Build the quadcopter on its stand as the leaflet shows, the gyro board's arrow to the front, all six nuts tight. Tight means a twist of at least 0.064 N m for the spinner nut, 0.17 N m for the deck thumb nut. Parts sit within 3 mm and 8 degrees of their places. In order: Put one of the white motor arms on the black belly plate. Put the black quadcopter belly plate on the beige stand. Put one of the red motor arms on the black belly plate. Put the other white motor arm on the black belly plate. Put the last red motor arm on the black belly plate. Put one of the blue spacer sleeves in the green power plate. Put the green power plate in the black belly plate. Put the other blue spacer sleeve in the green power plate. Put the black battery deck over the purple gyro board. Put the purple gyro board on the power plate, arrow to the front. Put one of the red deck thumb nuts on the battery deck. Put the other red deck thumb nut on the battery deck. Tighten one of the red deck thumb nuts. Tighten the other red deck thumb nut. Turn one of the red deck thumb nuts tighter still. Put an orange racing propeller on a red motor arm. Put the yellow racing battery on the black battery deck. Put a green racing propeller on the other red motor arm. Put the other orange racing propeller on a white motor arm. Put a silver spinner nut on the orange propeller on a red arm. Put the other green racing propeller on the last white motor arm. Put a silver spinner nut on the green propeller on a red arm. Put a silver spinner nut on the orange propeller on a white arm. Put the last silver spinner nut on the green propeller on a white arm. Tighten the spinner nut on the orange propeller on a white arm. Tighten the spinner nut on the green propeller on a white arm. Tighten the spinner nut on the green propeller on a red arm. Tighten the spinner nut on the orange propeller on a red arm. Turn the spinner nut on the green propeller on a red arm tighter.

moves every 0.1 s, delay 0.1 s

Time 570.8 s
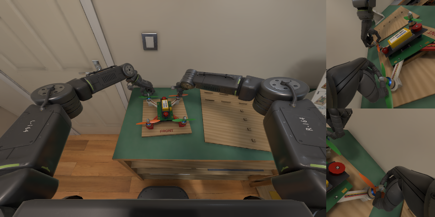C551 R523625376501600498458503591011t514522590i515555592m506537556r492534551l482534546e582562302 L476624373500600500405500470006t516475590i515448592m506464554r492467549l482467544e419567304 E500550

R499497500501440502500m500500504r500500502l501499502 L498500498500459500500t500503501i500498500e480477494
R499497500502443502500m500500505l501499503 L498499498501450500500t500504501i500498500
R499498500501446502500r500500502 L499499497501449499500t500503499i500497499
R499499499501460502500t500499500r500500502 L500499497500449499500t500501499e506468502
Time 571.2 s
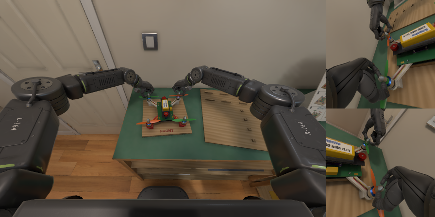C551 R524624377502600499414502551011t514523590i515557592m506536561r492533553l482532549e580569303 L475625373498600500431499427011t516478591i515446592m506464554r492467549l482467544e414557302 E500550

Rl500500501 L501499497500448499500t499500500i499497500m500500504r500500502l500500502
R499499498501492501500r500500502 L501498498501446499500m500500505r500499504
Rm499500501 L501497499501442500500m500500505l500499504
L501497499501440500500m500500505r500500503l501500504e534502512
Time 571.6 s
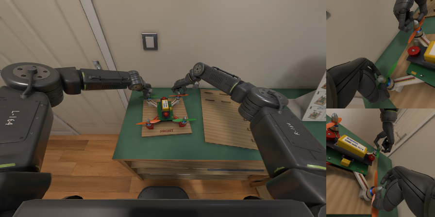C551 R523624376500600500406500533012t514522590i515557592m506536562r492533555l482532550e576571304 L475625372500600499488499401012t515478591i514443592m506464559r492466552l482467546e419551304 E500550

L500498499501439501500e544500513
L500499498501439501500r500500502
L500499497500438501500l500500501e556504511
L501499496500449501500l500500501e551504508
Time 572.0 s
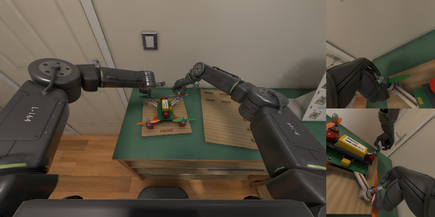C551 R523624376500600500406500533012t514522590i515557592m505536562r492533555l482532550e576571303 L475624373501600500557499418012t515478591i514443592m506464562r492466555l482467549e433551307 E500550

L502499496500469501500e536500504
L501499497e519501502
Le507504501
hold
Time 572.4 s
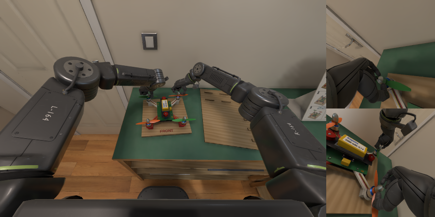C551 R523624376500600500406500534012t514522590i515557592m505536562r492533555l482532550e576571304 L475624372500600500577500436012t515478591i514443592m506464562r492466555l482467550e441551308 E500550

hold
hold
Rt501505500i500494499 Lt500495500i501505500
R500499499500501500500
R500499499500502500500 L499499499500501500500i501505500
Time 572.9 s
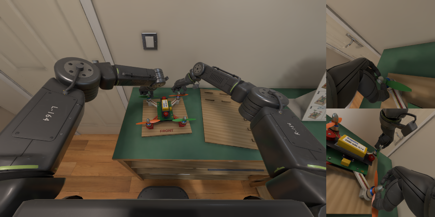C551 R523624376500600500406500534009t514524590i515554592m505536562r492533555l482532550e576571303 L475624372500600500577500436009t515476591i515445592m506464562r492466555l482467550e441551308 E500550

Rt500497500i501495500 L499499499500502500500t500499500i501505500
R500499498500502500500t500497500i500499500 Lt500503499i500501499
R500499498500505500500t500503498i501496498m500500499r500500499 L499500499500505500500t500498497i500504497m500500499l500500499
R501499498500522499500t501509496i502492495m501500497r500500498l500500498 L500500499500521500500t500492495i501508495m500500498r500500498l500500498
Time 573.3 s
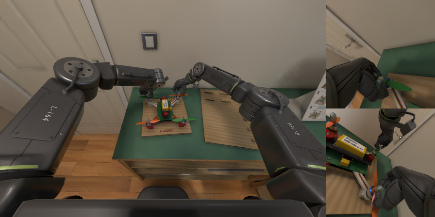C551 R523624377500600500407500536008t514523591i515551592m505536562r492533555l482532550e577571303 L475624372500600500576500435007t515476591i515449592m506464562r492466555l482467550e441551308 E500550

R501499498500541499500t501512495i502489494r500500497l501500498e521481495 L500499499500539500500t501488495i502510495m500500497e471490496
R500499497500554500500m500500497 L499498499500551500500m500500497r500500497l501500498
R499499496500558501500t501511496i501488494m500500497r500500498l501501498 L499498499500556500500t502488495i502511495m500500497l501500498
R499499497501559501500r500500498 L499499499500557499500m500500497r500500498e461496490
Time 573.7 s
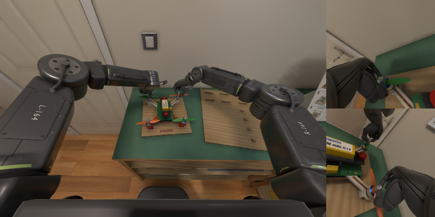C551 R524624377502600499434502575005t513526590i515551591m505536559r492533553l483533548e583563302 L475624373499600500540500408005t515474590i516450591m506464559r492466553l482467548e429548306 E500550

R499500497501559501500t503510496m500500497r500500498l500500498 L499499499500558499500r500500498l500500498
R499500498502558500500r500500498l500500498e478493509 L499499499500556499500t501488494m500500497r500500498l500500498
R499500498502557500500i502489494m500500498 L499499499500554499500
R499499498501544500500t501505498i501494497m500500499 L500499499501552499500i502512494m500500498r500500498l500499498
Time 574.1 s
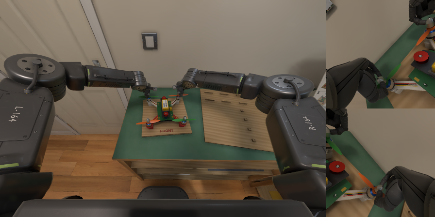C551 R524624376500600499506501600004t513526590i515550591m505536555r492533550l482533545e578558304 L475624373499600498465498406005t514474590i515449591m506464555r492466550l482467545e419548303 E500550

Rt499500500i500501500m500500501r500500501l500500501 L500499500501551499500
R499500498500503499500t500499500 L500499500501550499500m500499499
R499500499500477499500t500498500i500502500 L499499500501553498500m500499499r499499499l500499499
R500500499500456500500t500497501i500502500m500500501e521499493 L500499499500550498500t501492497i502508496r500499499
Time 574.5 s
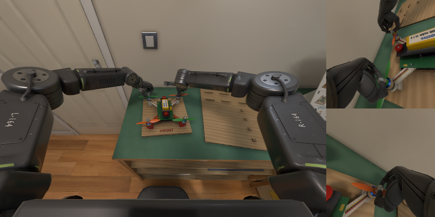C551 R524623376500600500523501597006t513526590i515552591m505536556r492533551l482533546e576559305 L476624373498600499423498437005t515474590i515450592m506463554r492466549l482466544e416560303 E500550

R500499499500443500500t499496501i499503500 L500500499500535498500t499498499i500502499m500501500r500500501l500501500
R500499499501439501500t499498500i499503500 L500500499500512498500t499501500i500499500m500501501r500501501l500501501
R500498500501440501500t500499500m500500501r500500501l501500501 L499500499500483499500t499502500
R500498502501442501500t502500500m500500503r500500502l500500501 L498499499500462500500t499503500i500498500
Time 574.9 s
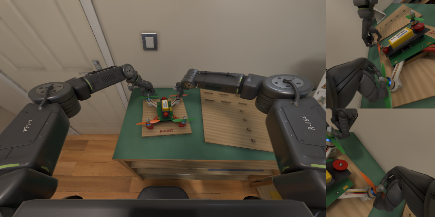C551 R524625376501600498451502587011t512522590i514556592m505536557r492533551l482533546e583561302 L476625373499600500407499462006t515475590i515448592m506464554r492467549l482466544e418565303 E500550

R499498502501443501500i500501500m500500504l500499502 L499499498501452500500t499503500i499498499
R499498500501445502500m500500504r500500502l500499502 L499499497501449499500i499496499
R498498498501458503500l500500501 L500499496500448499500e506472502
R499499497501476503500r500500502l500500501 L500498497500446499500i499497500m500500503r500500502l500500501
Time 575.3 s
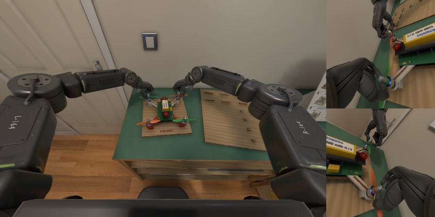C551 R524624377501600499409501542012t514522590i514557592m505536561r492533554l482532548e578569303 L475625373499600499444499417011t514478590i514445591m506464554r492467549l482466544e415553302 E500550

R499500498501490501500l500500501 L500498498501443499500i500499500m500500505r500501502l500501503
R500499498m500500501 L500498499502441500500m500500505r500499504
Rr500501501l500500501 L501498499502440500500m500500505r500499503e537501513
L501499499501440501500r500500502l501500501e545501513
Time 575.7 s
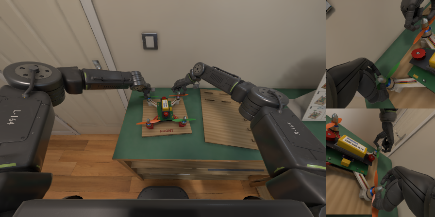C551 R523624376500600500406500533012t514522590i514557592m505536562r492533555l482532549e576570304 L475625373500600499500499400012t514478590i514444591m506464559r492467552l482467547e422551305 E500550

L501499498500440501500r500500502l501500501
L501499497500440501500l500500501e554506510
L501499496500452501500l500500501e548504507
L501499496500471501500r500500501l500500502e533499503
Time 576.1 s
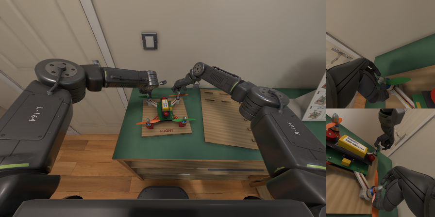C551 R523624376500600500406500533012t514522590i514557592m505536562r492534556l482532550e576570304 L475624373501600500565500424012t514478590i514444591m506464562r492466554l482467548e438552308 E500550

hold
hold
hold
Ri500499500
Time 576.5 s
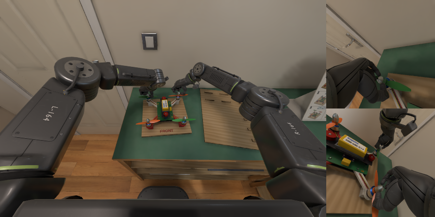C551 R523624376500600500406500533012t514522590i514557592m505536562r492534556l482532550e576570304 L475624372500600500577500437012t514478590i514444591m506464562r492466555l482467550e442551309 E500550

R500499499500501500500t501505500i501495500 L499500499t500495500i500505500
L499500499499501500500
R500499499500502500500i501495500 L499499499499502500500
Rt500497500i500495500 L499499499500502500500t500502500i500505500
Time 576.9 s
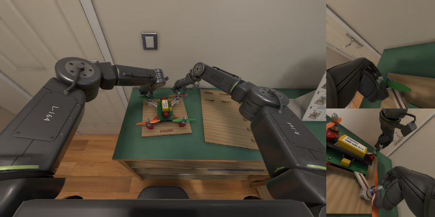C551 R523624377500600500406500534006t514526591i515553592m505536562r492534556l482532550e576570304 L475625372500600500577500436006t514475590i515447591m506464562r492466555l482467550e442551308 E500550

R499499499500502500500t500499499i500498499 Li500501500
R499499498500505500500t501504497i501494496m500500498r500500498l501501499 L499500499500505500500t501497498i501504498
R501500498500522499500t501510495i502491494m500500497l501500498e514491496 L500499499500521500500t501492497i501507496m500500498r500500498l500500498
R501499498500541499500t501511495i502490494r500500497 L500499499500539500500t501494498i501505497m500500497l501500498
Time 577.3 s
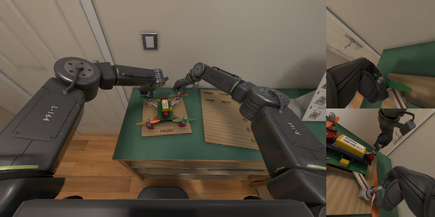C551 R523624377500600500410500543005t515526589i515550591m505536561r492534554l482533549e578569303 L475625372500600499571500429005t514475590i515450591m506464561r492466555l482467549e440551308 E500550

R501499497500553500500t501511496i502489495m500500497l500500498 L499498499500550500500t501494498i501506497r500500497
R500499497501557501500m500500497r500500498l501500498e508470499 L499499499500553499500t500492497i501508496m500500497l501499498
R499500496501558501500r500500498e496472504 L499499499500555499500t500491497i502509496m500500497r500500498
R499500496501560501500m500500497r500500498l500500498e484481507 L499499499500556499500t500490496i502510495r500500498l500500498
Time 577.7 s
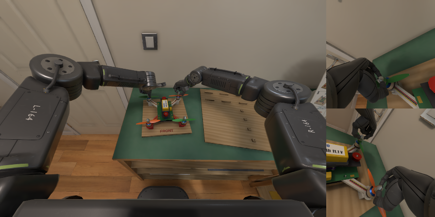C551 R524624377501600499447501585004t514526590i517550591m505536558r492534552l483533547e583559302 L475625373499600499525499403005t515474590i515450591m506464558r492466552l483467547e426548306 E500550

R499500497501559500500e475490510 L499499499500556499500t500489495i502512494m500500497r500500498l500500498e473500491
R498500497501557500500m500500497r499500498l500500498 L500499499501554499500r500500498
R498499497501546500500t501505498i500494497m500500499r500500499l501500500 L500499499501551499500m500500498r500500498l500500498
Rt499500500i499500500m500500502r500500501 L500499500501549499500m500499498r500499498l500499498e481539495
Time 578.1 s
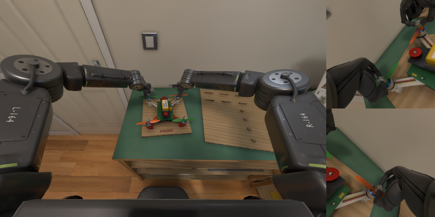C551 R524624376499600499514501599004t514527590i517550592m505536555r492534550l482533545e575557305 L475624373499600499460498408004t515474590i515449592m506464555r492467550l482467545e418549303 E500550

R498500498500506499500t500499500i500501500m500500502l500500501 L499499500501549499500
R499500499500479499500t500498500i500502500 L499500500500552499500
R500500499500457499500t501497500i501502500e521498493 L499500499500551498500t500492496i502508495
R501500500500444500500t500497500i500502500 L500500499500536497500t499498499i500503499
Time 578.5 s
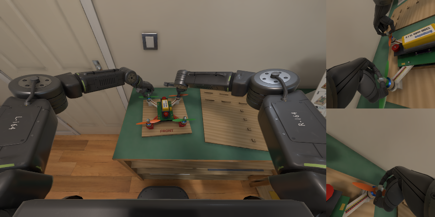C551 R524624376500600499514501599007t514525590i516553592m505536556r492534551l482533546e577557305 L476624373497600500415498447005t516474590i515450592m506463553r492466548l482466543e417564303 E500550

R500499500500439501500i500503500 L500500498500514498500t499501500i499500500
R500498500501440501500 L499500498500487499500t499502500i499499500
R499497501501442501500t500499500i499502499m500500503r500500502l500500501 L498500499500466500500t499503500i500498500e487479497
R499498501501444501500m500500504r500500503 L499499499500454500500t500503500i500498499
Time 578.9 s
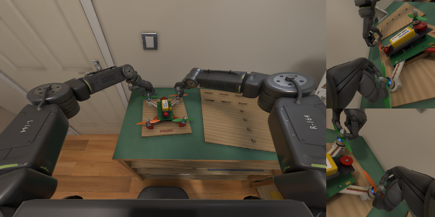C551 R524625376501600498447502584011t514523590i516556592m505536556r492534551l482533546e583560302 L476625373499600500410499457007t515475590i515448592m506463553r492466548l482466543e416564302 E500550

R499498500501444502500i498501500m500500505l500500501 L499498498501450499500t500504500i500496499
R499499498501454503500l500500501 L500498496501449499500t500501500e506468502
R499500497501472503500r500500502l500500501 L500499496500446499500i500497500m500501504r500500503l500501501e512481504
Rl500500501 L500499498500443499500m500501506r500501503l500501504
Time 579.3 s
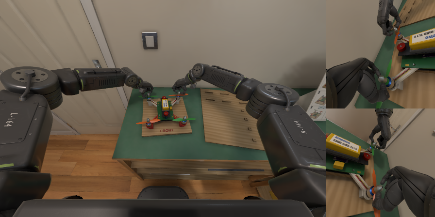C551 R523624376500600500407500536012t514522590i514557592m505536562r492534554l482533547e577569304 L475624372499600499457498410012t515478590i515444591m506463554r492466549l482466543e416551302 E500550

Rl500500501 L500498499501441500500m499500507l500501504
R501499499l500500501 L501497499502440500500m499500505r499499503e534502512
Rl500500501 L501498499501440501500m500500503r500500504e542501512
Rl500500502 L501499498501440501500m500500502r500500503l500500501e549503512
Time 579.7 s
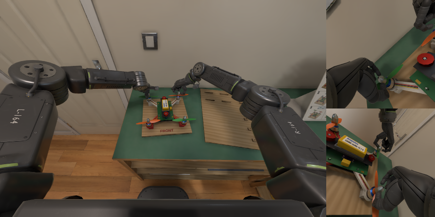C551 R523624377499600500406500534012t514522590i514557592m505536562r492534555l482533548e576569304 L475624373501600499526499403011t515478590i515443592m505464561r492466553l482467547e425551306 E500550

L501500497500440501500l500500501e554505510
L501499496500451501500r500500501l500500501e550504508
Rm500500501 L501499497499470501500t500500501l500500501e535502504
Ll500500501
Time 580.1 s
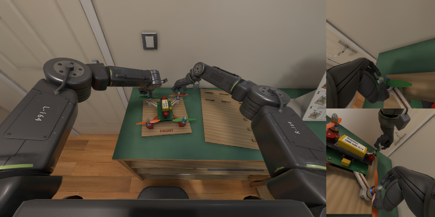C551 R523624376499600500406500534012t514522590i514557592m505536562r492534555l482533550e576569304 L475624372500600500575500434012t515478590i515443592m505464562r492466555l482467548e440551308 E500550

Ll500500501
L499499497500499500500l501500501
hold
hold
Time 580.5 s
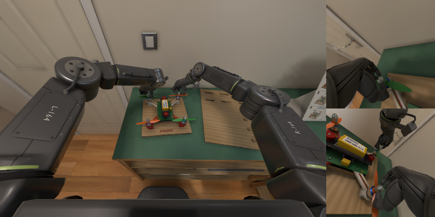C551 R523624376500600500406500534012t514522590i514557592m505536563r492534555l482533550e576569304 L475624372500600500577500436012t514478591i515443592m505464562r492466555l482467549e442551308 E500550

L500500499
hold
hold
Rt501504500i501495500 Lt500495500i500505500
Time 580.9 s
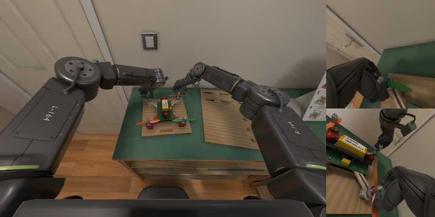C551 R523624376499600500406500534012t514522590i514557592m505536563r492534555l482533550e576569304 L475624372500600500577500436011t514478591i515443592m505464562r492466555l483467550e442551308 E500550

R500499498500501499500 L499499499500501500500
Ri500495500 Li500505500
R500499499500502499500t500503500i500495500 L499499499500502500500t500502499i501505500
Rt500498500i500499499 Li501505500
